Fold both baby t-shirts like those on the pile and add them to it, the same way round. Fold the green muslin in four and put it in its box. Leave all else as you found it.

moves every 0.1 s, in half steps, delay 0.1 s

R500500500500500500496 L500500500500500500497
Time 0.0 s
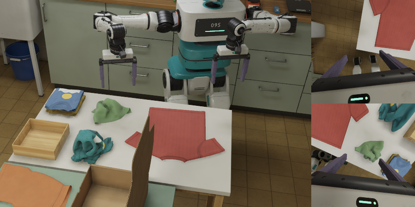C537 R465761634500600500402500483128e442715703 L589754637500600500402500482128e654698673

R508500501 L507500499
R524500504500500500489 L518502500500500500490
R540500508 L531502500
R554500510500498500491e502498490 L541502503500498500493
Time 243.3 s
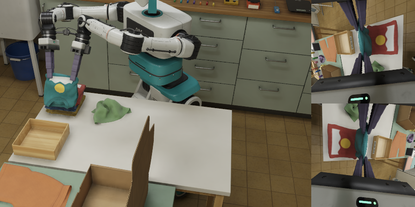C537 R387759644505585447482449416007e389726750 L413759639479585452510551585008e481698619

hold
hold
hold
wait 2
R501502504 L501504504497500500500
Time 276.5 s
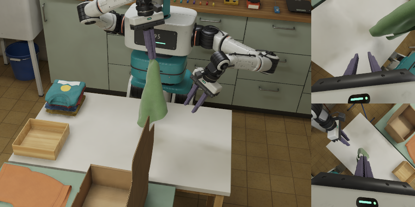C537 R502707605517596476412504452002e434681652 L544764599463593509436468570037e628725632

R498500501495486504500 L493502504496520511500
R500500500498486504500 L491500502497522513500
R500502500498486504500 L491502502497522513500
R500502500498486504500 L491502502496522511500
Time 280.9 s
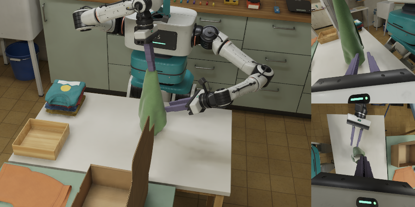C537 R502721604517596477460485409002e429688649 L521770608423550540546500589031e626743634

hold
hold
hold
hold
L501500504500496500500
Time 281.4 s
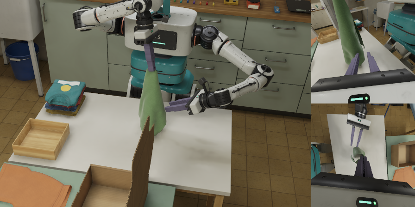C537 R502721604517596477460485409002e429688649 L521770607423550540546500589031e626743634

L502500509501490502500
L505498512501486502500
L506498516500482503500
L504498517501480504500
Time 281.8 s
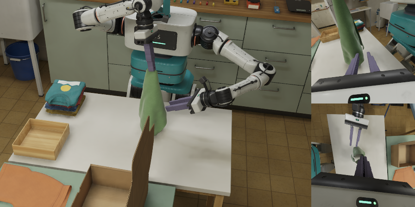C537 R502721605517596477460485409002e429688649 L522770609421549535540500591031e629741637

L504496517501478504500
L502496519501478504500
L498498520501478504500
L489498522502478506500
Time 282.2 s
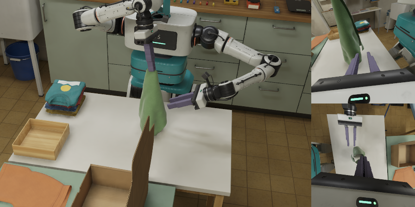C537 R502721604517596477460485409002e429688649 L523769613414547522525500597031e637736647

L479496522502478506500
L476498517501482504500
L473500512501488504500
L472504507500494503500
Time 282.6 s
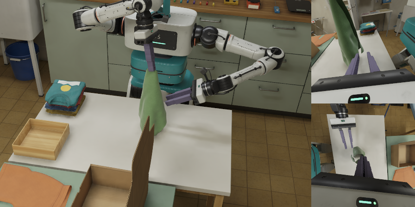C537 R502721605517596477460485409002e429688649 L519769618410544508509500600031e641731654

L473508504
L473512502
L474516500
L479514499
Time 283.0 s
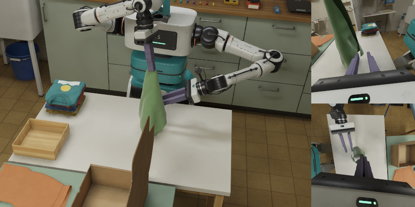C537 R502721605517596477460485409002e429688649 L513770619410543506506500600031e639734651

L483510498e494506487
hold
hold
hold
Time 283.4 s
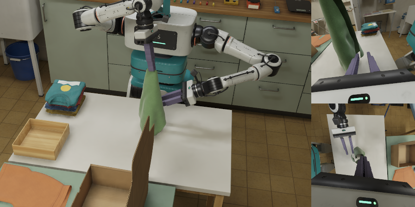C537 R502721605517596477460485409002e429688649 L509772619410542506506500600031e637736648

hold
hold
hold
hold
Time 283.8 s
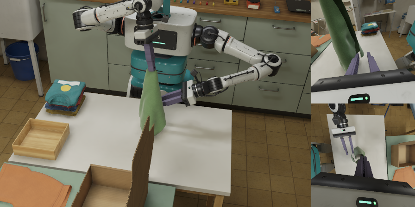C537 R502722604517596477460485409002e429688649 L509772619410542506506500600031e637736648

hold
L496504498
L493506498
L487508497
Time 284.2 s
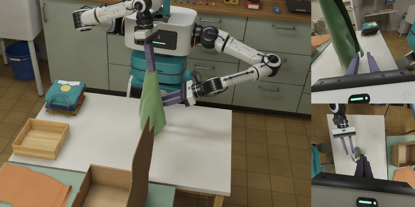C537 R502721605517596477460485409002e429688649 L509773618410543506506500600031e637737648

L485510497500500500497
L483510498
L482510500500500500496
L482508500
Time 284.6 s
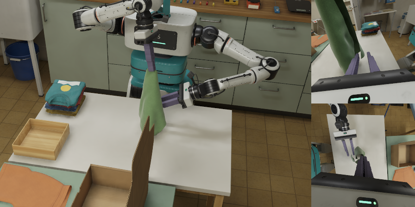C537 R502721604517596477460485409002e429688649 L505775618410542506506500600031e635740645

L483508501
L487506500
L490504500
hold
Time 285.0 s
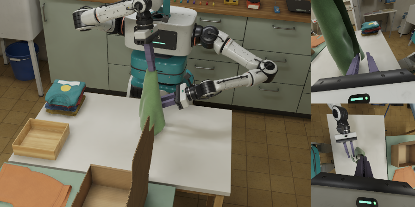C537 R502721604517596477460485409002e429688649 L502777618410542506507500600027e633742642

hold
hold
L500500500500498500492
hold
hold
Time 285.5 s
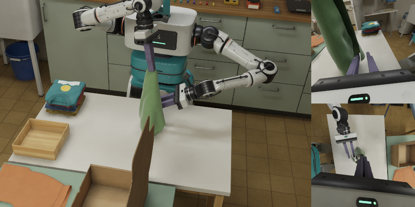C537 R502721604517596477460485409002e429688649 L502777618410542505506500600027e632742642

hold
hold
hold
L500500500500500500494
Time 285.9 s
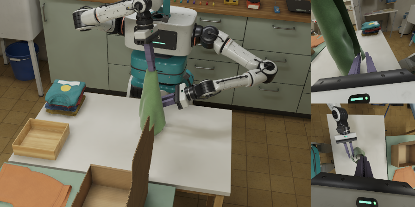C537 R502721604517596477460485409002e429688649 L502777618410542505506500600019e632742642

hold
hold
hold
L500500500500502500493
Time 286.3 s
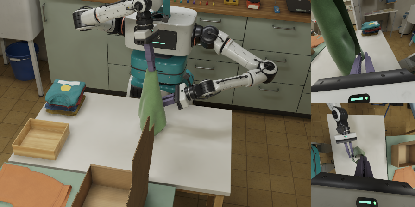C537 R502721604517596477460485409002e429688649 L502777618410542505506500600013e632742642

L500500500500502500493
L500502500500500500506
hold
hold
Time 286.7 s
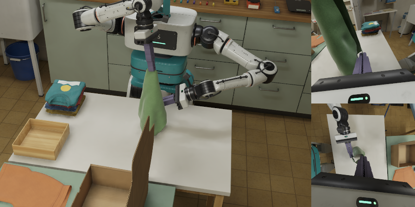C537 R502721604517596477460485409002e429688649 L502777618410542506506500600006e632742642

hold
L500500500500500500495
hold
hold
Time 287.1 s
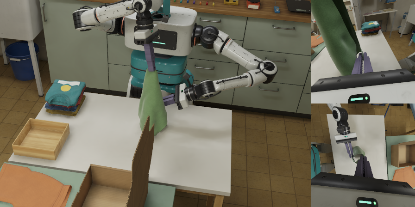C537 R502721604517596477460485409002e429688649 L502777618410542506506500600006e632742642

hold
hold
hold
hold
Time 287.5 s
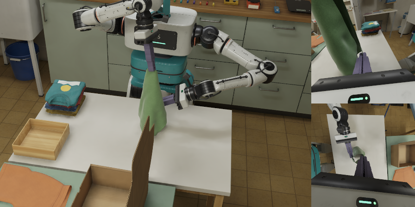C537 R502721604517596477460485409002e429688649 L502777618410542506506500600002e632742642

hold
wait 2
R500500500500504497500 L503498503500498500500
R497500500502510496500 L507496505499496498500
R495500497503516495500 L509496508499496496500
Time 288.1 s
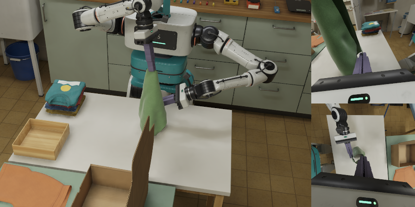C537 R502722604518596476458486410002e429688649 L502777619410543505505500600002e633742642

R493500495505520493500 L512494508499496496500
R493500495506524492500 L515492506499494496500
R492500494506524492500e494496505 L515490506499494496500
R492500494506524492500 L515490506498494494500
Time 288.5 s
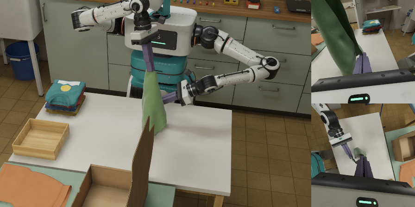C537 R501722604519596477444492418002e428689650 L505775620411546501501501600002e635739645

R492500494508526491500 L515490503498494494500
R492502494508526491500 L517488502499494496500
R491502492506526492500 L517488499499494496500
R491500492505524491500 L517488499498494494500
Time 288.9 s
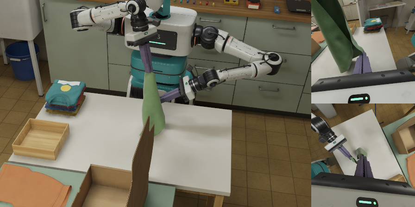C537 R499722602521595479429500430002e426689650 L509773621413549496496502600002e638735648

R492500494505524491500 L517488499498494494500
R491500495508526491500 L519488498498492494500
R491500492508526491500 L519486498499494493500
R490500490508526491500 L519486495500496490500
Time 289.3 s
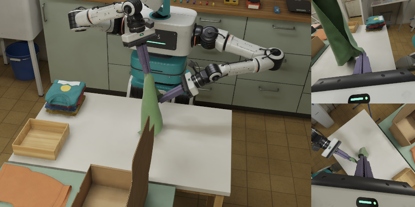C537 R497722601524595479417509445002e424690651 L513770620416553490491504600002e640731651

R488502492509524492500 L519484492500496487500
R488502492509524492500 L523484487500496487500
R488500492509524492500e491498505 L524482483500496487500
R490500490509526492500e492496506 L523482481500494487500
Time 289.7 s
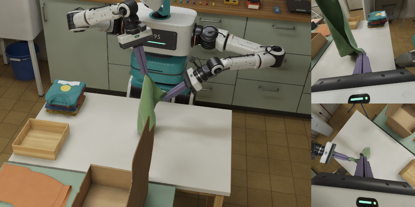C537 R494722599526595481409517463002e422691651 L517767618421561488489505599002e641728652

R490502490508526494500 L525480480499494486500
R487502490508524494500 L523480478499496486500
R485502489508524491500 L522480477500496487500
R487502490508526491500 L519480476500496487500
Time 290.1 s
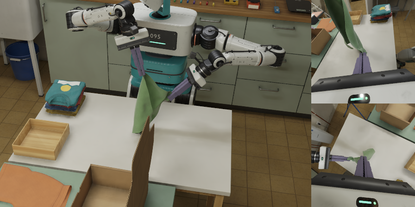C537 R492722597528594482405524482002e421690652 L522762613429568485486508599002e640727651

R487502490509526492500 L518478478500496487500
R488502489509524492500 L515478480500496487500
R487502490509524492500 L513480481499496486500
R487502490509524492500 L510480484500496484500
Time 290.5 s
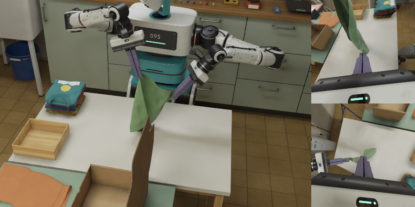C537 R489723594530594482405531502002e419692652 L526757609436575483484509598002e638727646

R488502492509524492500 L509478485500496484500
R488502489512524493500 L507478486500496484500
R488502489512524493500 L507478486501496486500e476486465
R488504492511524494500 L507478486501496486500
